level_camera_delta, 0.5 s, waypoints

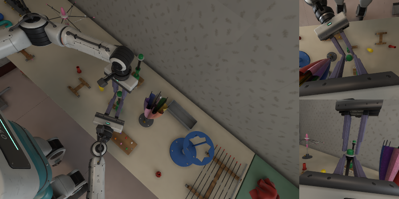R -2 734 328, 27 0 96, 96 0 -27, 27. L -2 695 325, 0 100 0, -81 0 59, 37. Base. Camera 935, 18 90 39, 98 -19 0

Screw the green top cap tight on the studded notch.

R500500500500500500493 L499500500500379500500
